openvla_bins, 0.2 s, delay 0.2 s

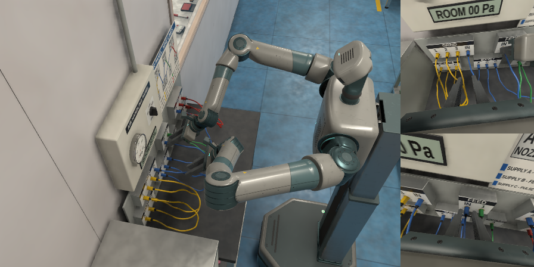R -137 32 1712, -66 39 64, 19 -74 64, 30. L -46 160 1566, -66 41 63, 14 -75 64, 30. Base. Camera 1515, -4 -66 -75

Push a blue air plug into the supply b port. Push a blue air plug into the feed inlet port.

152 103 145 129 139 139 59 132 156 102 128 110 107 59 128 128 128
